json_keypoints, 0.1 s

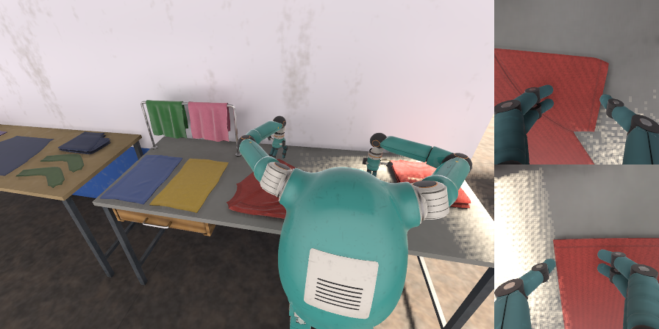R 502 -142 851, 1 0 -100, -100 0 -1, 63, tips 0 -40 146, 12 39 146, -12 39 146. L 611 342 850, 0 0 -100, 86 -50 0, 70, tips 0 44 146, 12 -43 147, -12 -43 147. Base. Camera -667 80 1683, 78 28 -55, 30 -95 -6
{"right": {"points": [500.8, -141.8, 971.1, 542.9, -142.2, 851.4, 460.4, -141.9, 850.8], "thumb": [0.0, -40.5, 145.7], "index": [11.5, 39.1, 146.5], "middle": [-11.5, 39.3, 146.5]}, "left": {"points": [611.8, 341.4, 970.1, 650.2, 319.2, 850.0, 572.7, 364.4, 850.3], "thumb": [0.0, 44.1, 145.6], "index": [11.5, -42.7, 146.6], "middle": [-11.5, -42.8, 146.5]}, "base": [0.0, 0.0, 0.000]}

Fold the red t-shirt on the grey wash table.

{"right": {"points": [499.7, -141.1, 961.1, 541.5, -141.3, 841.4, 459.6, -141.0, 840.8], "thumb": [0.0, -40.2, 145.7], "index": [11.5, 38.8, 146.5], "middle": [-11.5, 38.9, 146.4]}, "left": {"points": [611.1, 339.3, 960.1, 649.7, 316.8, 839.9, 571.7, 362.5, 840.3], "thumb": [0.0, 43.8, 145.7], "index": [11.5, -43.3, 146.6], "middle": [-11.5, -43.3, 146.5]}}
